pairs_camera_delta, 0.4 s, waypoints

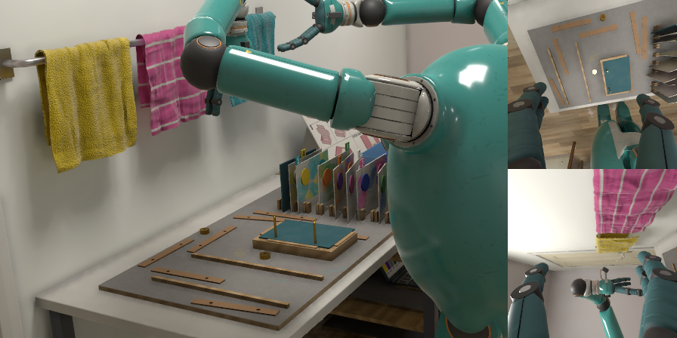R 73 -369 1835, -95 11 -28, 4 97 24, 126, tips 0 -75 146, 12 74 147, -12 74 147. L -33 -144 1639, 7 96 26, 73 -22 64, 126, tips 0 75 145, 12 -74 147, -12 -74 147. Base. Camera 655, -7 -96 -26

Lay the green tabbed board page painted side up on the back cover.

R: position x=+52 y=+58 z=-3 rotation rx=+22.3 ry=-20.6 rz=-4.4 middle middle_x=+0 middle_y=+0 middle_z=+0 | L: position x=+0 y=+0 z=+0 | base forward=+0 left=+0 turn_left=+0.0
